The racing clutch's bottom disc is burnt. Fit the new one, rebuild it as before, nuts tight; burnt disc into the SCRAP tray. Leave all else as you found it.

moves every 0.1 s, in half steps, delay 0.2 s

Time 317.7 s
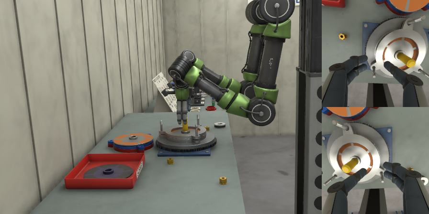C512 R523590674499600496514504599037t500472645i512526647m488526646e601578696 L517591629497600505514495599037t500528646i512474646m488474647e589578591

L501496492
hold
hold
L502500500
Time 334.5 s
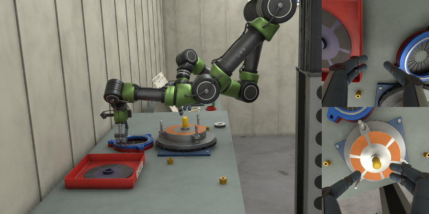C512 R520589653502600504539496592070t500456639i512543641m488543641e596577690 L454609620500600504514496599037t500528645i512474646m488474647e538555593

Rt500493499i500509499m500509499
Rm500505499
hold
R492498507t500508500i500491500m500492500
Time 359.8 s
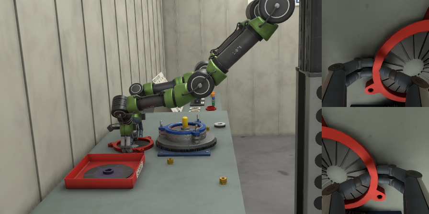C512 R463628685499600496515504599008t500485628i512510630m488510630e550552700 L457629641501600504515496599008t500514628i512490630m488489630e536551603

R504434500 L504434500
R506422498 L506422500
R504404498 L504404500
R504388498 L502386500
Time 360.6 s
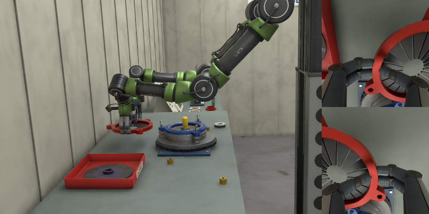C512 R463604684499600496515504599008t500485628i512510630m488510630e554555700 L457604641500600504515496599008t500514628i512490630m488489630e539554602

R617448483 L617448485
R635472481 L635472483
R643488479t500519487i500484489m500483489 L643488483
R645496479 L645494481
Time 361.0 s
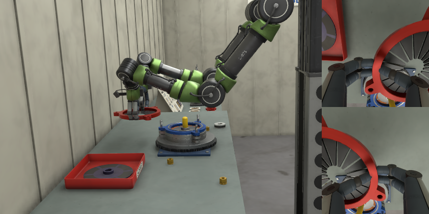C512 R476591683499600496515504599008t500485628i512510630m488510630e560560699 L469591639500600504515496599008t500514628i512490630m488489630e546560601

R645498479 L645498481
R645500479 L645498481
R643500479 L643498481
R635500479 L637498481502498498500
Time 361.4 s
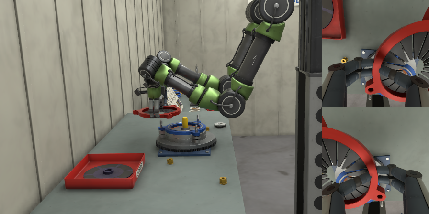C512 R498590680498600496515504599008t500485628i512510630m488510630e578571698 L492590636500600504515496599008t500514628i512490630m488489630e563571598

R615504483 L615504485
R589512487 L589512489
R556524492 L556524494
R530532496 L530532498
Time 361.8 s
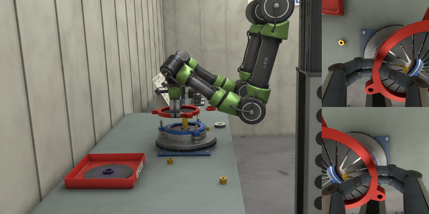C512 R518591677498600496515504599008t500485628i512510630m488510630e596577697 L512591634500600504514496599008t500514628i512490630m488489630e581577594

R512526497 L512524499
L506514500t500481487i500517488
hold
hold
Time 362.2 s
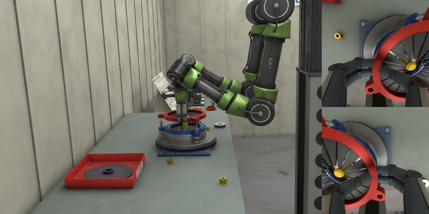C512 R523595676499600496515504599008t500485628i512510630m488510630e604578697 L517595633501600504514496599008t500514628i512490630m488489630e588578592

hold
hold
R502502500498500502500 L502502502502500502500
R502506502 L500506504
R502512502t500519488m500483488 L500512504
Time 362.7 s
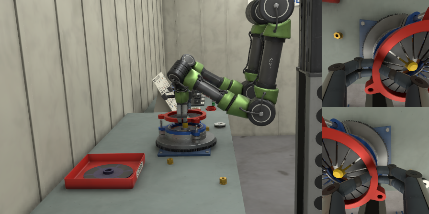C512 R523596676499600496514504599008t500485628i512510630m488510630e604578697 L517596633501600504514496599008t500514628i512490630m488489630e589578591

R504514500 L502514502
R502514500 L502514502
R502516500 L502514500
R502516500 L502516502
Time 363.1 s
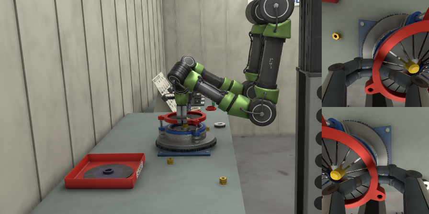C512 R523598676499600496514504599008t500485628i512510630m488510630e605579697 L517598633500600504514496599008t500514628i512490630m488489630e590579591

R502520500 L502518502
R502520500 L502520502
R504522500 L502522502
R504522500 L502520500
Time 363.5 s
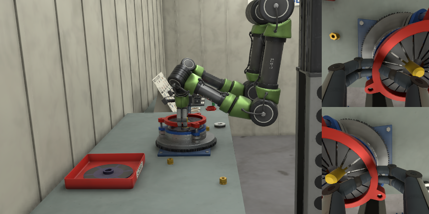C512 R523601676498600496514504599008t500485628i512510630m488510631e607579697 L517601633500600504514496599008t500514628i512489630m488489630e591579591

R504518500 L502518500
R504512500 L502512500
hold
L504500502502500500500t500482487i500518487m500517489
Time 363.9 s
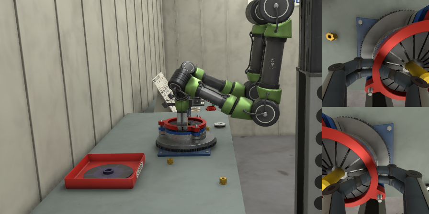C512 R523605676498600496514504599008t500485628i512510630m488510631e608579697 L517605633500600504514496599008t500514628i512489630m488489630e593579590

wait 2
R504502500t500510494i500491494m500490494 L502502502t500490494i500510494m500509495
Rt500499500i500499500m500499500 Lt500499500i500501500m500501500
Rt500498500i500501500m500501500 Lt500502500i500499500m500499500
Rt500497500i500503500m500503500 Lt500503500i500497500m500497500
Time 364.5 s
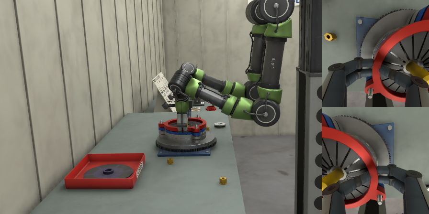C512 R523606676498600496514504599008t500485628i512510630m488510630e608579697 L517606633500600504515496599008t500514628i512489630m488489630e593579590

Rt500497500i500504500m500504500 Lt500504500i500496500m500496500
R502502500t500492501i500512500m500511500 Lt500509501i500489500m500490500
Rt500486501i500514500m500514500 Lt500515501i500487500m500487500
Rt500484502 Lt500516502m500490500
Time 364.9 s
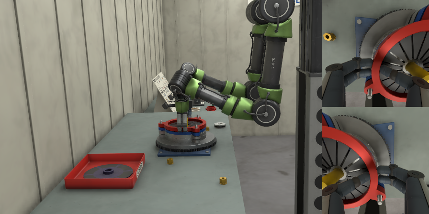C512 R523606676498600495514505599014t500482628i512513630m488513630e609579697 L517606633500600505514495599014t500517627i512486631m488485630e593579590

Rt500486501 Lt500514501
Rt500490501 Lt500509501
R502486500t500494501 L502486500t500506501
R502460500t500497502 L502460500t500503502
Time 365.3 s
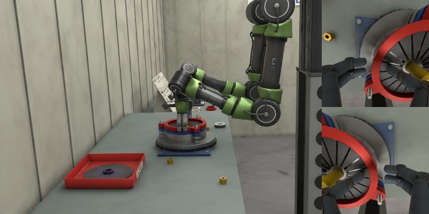C512 R523606676498600495514505599042t500467628i512526630m488526631e609579697 L517606633500600505514495599041t500533628i512474631m488474630e593579590

R503430510t500503501 L501428490502500502500t500497501
R504404526500500502500t500509500 L500404474504500506500t500492500
R510410545499500508500t500509500 L498410452505500512500t500492500
R513434563499500516500 L495436434505500516500t500494500
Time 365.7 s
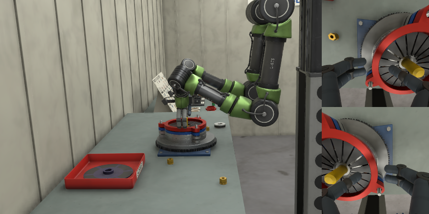C512 R523599677498600495514505599044t500465630i512526630m488526631e607579697 L517599633499600506514494599044t500535630i512474631m488474630e591579591

R515466561499500518500 L495464438503500514500
R511484541 L499484458
L500494478500500504500
R503498508
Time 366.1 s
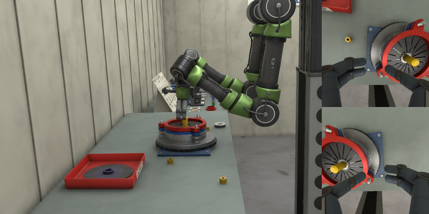C512 R525589686490599494514507599037t500472630i512526630m488526631e606579698 L516589624492599509515493599037t500527630i512474631m488474630e591579590

hold
hold
hold
hold
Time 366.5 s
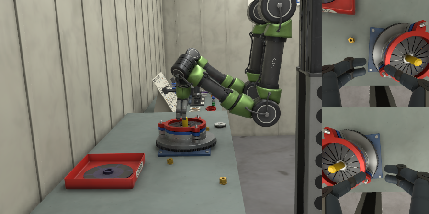C512 R525589687489599494514507599037t500473630i512526630m488526631e607579698 L515589622491599509515493599036t500527630i512474631m488474630e591579589

hold
Lt500506506i500495506m500495506
Lt500521514i500480514m500480514
Lt500537516i500463516m500463516
Lt500537510i500460509m500460509
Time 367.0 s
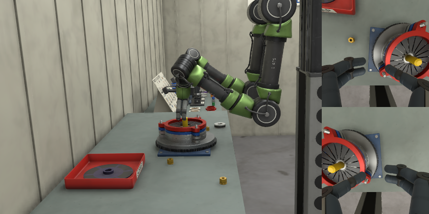C512 R525589688489599494514507599037t500473630i512526630m488526631e607579698 L515589622491599509515493599043t500531633i512471634m488471634e591579589

hold
Lt500514499i500487499m500487499
hold
hold
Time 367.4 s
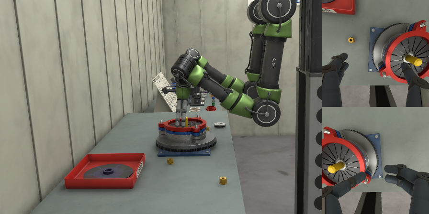C512 R525589688489599494514507599037t500473630i512526630m488526631e607579698 L515589622491599509515493599125t500570647i512428647m488429647e591579589

hold
Rt500494506i500506506m500505506
Rt500479514i500520514m500520514
Rt500463516i500537516m500537516
Rt500463510i500540510m500540510
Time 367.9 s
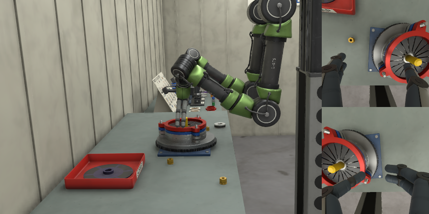C512 R525589688489599494514507599043t500469633i512530634m488529634e607579698 L515589622491599509515493599126t500575646i512426647m488426646e591579589

Rt500476503m500527502
Rt500486499i500513499m500513499
hold
Rt500497499
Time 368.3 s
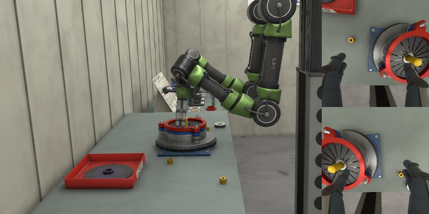C512 R525589688489599494514507599125t500430647i512572647m488571647e607579698 L515589622491599509515493599126t500575646i512426647m488426646e591579589

R502498500 L502498500
R502492500 L502492500
R502480500e500482500 L502482500e498482500
R502466500e500466500 L502466500e500466500
R502452500e502452500 L502452500e500450500
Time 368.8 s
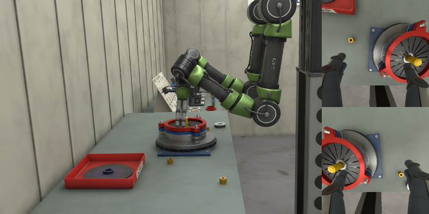C512 R525589688489599494514507599126t500425646i512574647m488574647e607579698 L515589622491599509515493599126t500575646i512426647m488426646e591579589

R502440500e498446500 L504440500e496446500
R502434500e494444500 L502432500e492444501
R502434500e494444500 L502434500e494444500
R502438500e498444500 L502440500e496444500
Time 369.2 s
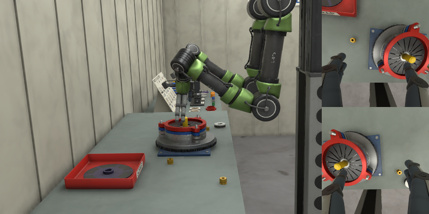C512 R525582688489599494514507599126t500425646i512574647m488574647e607572698 L515582622491599509515493599126t500575646i512426647m488426646e591572589

R502442500e500444500 L502442500e498444500
R502442500e500444500 L502442500e498444500
R502442500e500444500 L502442500e498444500
R502442500e500444500 L502442500e498444500
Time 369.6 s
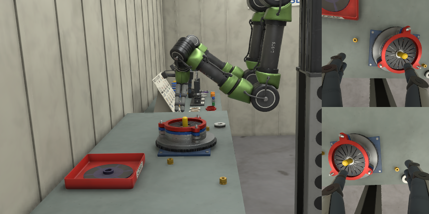C512 R525572688489599494514507599126t500425646i512574647m488574647e606563698 L515572622491599509515493599126t500575646i512426647m488426646e590563589

R502442500e500444500 L502442500e498444500
R502444500e500444500 L502444500e500444500
R502442500e500444500 L502444500e498444500
R502444500e500444500 L502444500e500444500
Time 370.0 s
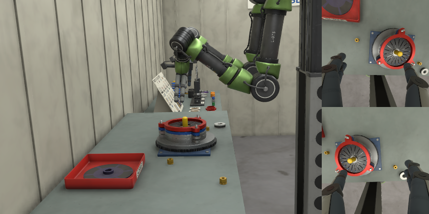C512 R525563688489599494514507599126t500425646i512574647m488574647e606554698 L515563622491599509515493599126t500575646i512426647m488426646e590554589

R502444498e502444500 L502444500e500444500
R502444498e502444500 L502444500e500444500
R502450500e504444500 L502450500e502444500
R502460500e508448499 L502460500e506448500
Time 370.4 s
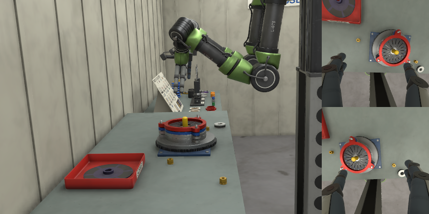C512 R525554688489599494514507599126t500425646i512574647m488574647e606545698 L515554622491599509515493599126t500575646i512426647m488426646e590545589

R502474500 L504474500
hold
hold
hold
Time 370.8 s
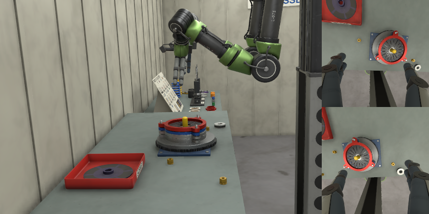C512 R525547687489599494514507599126t500425646i512574647m488574647e607537698 L515547622491599509515493599126t500575646i512426647m488426646e591537589

hold
B498500500
R504498500 L502498500 B490501500
B481501501
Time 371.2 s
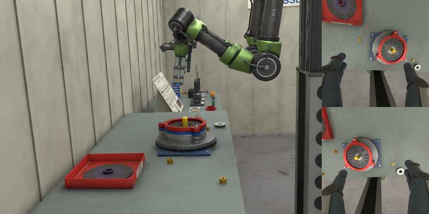C512 R525547687489599494514507599126t500425646i512574647m488574647e607537698 L515547622491599509515493599126t500575646i512426647m488426646e591537589

B478501501
R514494497500500502500 B486501501
hold
hold
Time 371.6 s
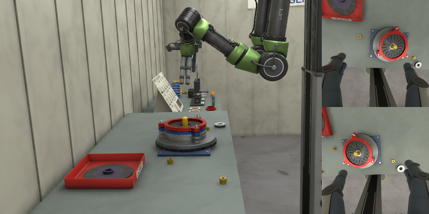C512 R533547686489599494514507599126t500425646i512574647m488574647e614537697 L523547620491599509515493599126t500575646i512426647m488426646e598537588

hold
hold
hold
hold
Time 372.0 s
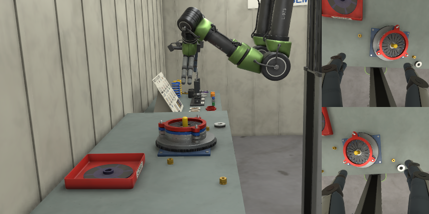C512 R532547686489599494514507599126t500425646i512574647m488574647e615537697 L522547620491599509515493599126t500575646i512426647m488426646e599537587

hold
hold
R498500500
hold
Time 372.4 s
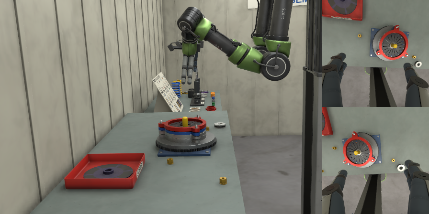C512 R533546685489599494514507599126t500425646i512574647m488574647e615537697 L524546620491599509515493599126t500575646i512426647m488426646e599537587

hold
hold
hold
R503520510500500500500 L500518494t500493500i500507500m500507500
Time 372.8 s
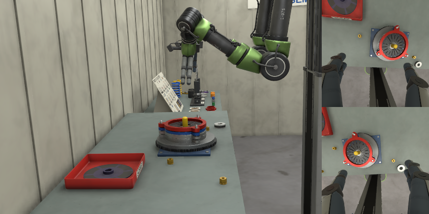C512 R532547686489599494514507599126t500425646i512574647m488574647e614537697 L522547620491599509515493599126t500575646i512426647m488426646e599537588

R498546522500500498500 L491538489498498500500t500488500i500512500m500513500
R491580537500500496500 L485556483496496498500i500511500m500512500
R486600547500500494500 L480562481t500490499i500510499m500511499
R484616555500500494500 L480564479496496498500t500490500i500511500m500512500
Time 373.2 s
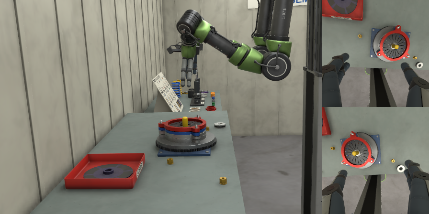C512 R532551687489599494514507599126t500425645i512574647m488574647e615537697 L522550619491599508514493599114t500566646i512435647m488436647e599537587

R485622559500500494500 L480564479496496498500t500489500i500511500m500512500
R487624559500500494500 L482564479494496498500t500489500i500512500m500513500
R487624559500500494500 L482564479494496498500t500489500i500511500m500512500
R487624559500500494500 L482564481494496498500t500489500i500511500m500512500
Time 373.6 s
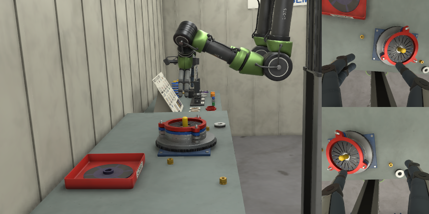C512 R529569696493600493514507599126t500425645i512574647m488574647e617537697 L518561616492600506512495599089t500554646i512448647m488450647e601537587

R487624559500500494500 L480566479494494496500t500489500i500512500m500512500
R487624559 L480566481t500489500i500512500m500512500
R486620557500500496500 L480566479496494496500t500488500i500512500m500512500
R490606549 L480564479496494498500t500488500i500512500m500505500
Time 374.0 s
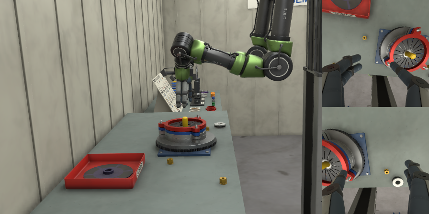C512 R526589706497600493514508599126t500425645i512574647m488574647e613536699 L515571613494600502509498600061t500541646i512461647m488464647e600537587

R491586541 L480564479494496498500t500494500i500505500m500505500
R496554526 L482564479494496498500t500494500i500505500m500504500
R499528514 L482564479494496498500t500492498i500505499m500507499
L482564479496494498500t500497500i500502500m500502500
